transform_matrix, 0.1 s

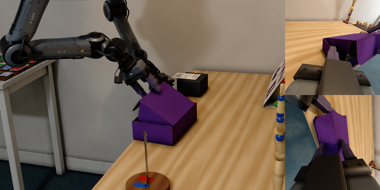R 244 -14 142, 52 24 -82, 85 -9 52, 56. L 301 100 87, 76 -61 -23, -63 -78 0, 0. Base. Camera 809 -1534 730, -34 87 -35, 94 35 -5
right matrix: -0.050 0.852 0.521 0.244 0.967 -0.090 0.240 -0.014 0.251 0.515 -0.819 0.142; gripper: 0.056
left matrix: 0.179 -0.628 0.757 0.301 -0.140 -0.778 -0.613 0.100 0.974 0.004 -0.227 0.087; gripper: 0.000
base: 0.000 0.000 0.000

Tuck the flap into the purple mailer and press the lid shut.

right matrix: -0.077 0.791 0.607 0.252 0.970 -0.082 0.229 -0.016 0.231 0.606 -0.761 0.134; gripper: 0.050
left matrix: 0.202 -0.629 0.751 0.298 -0.161 -0.778 -0.608 0.100 0.966 0.002 -0.259 0.079
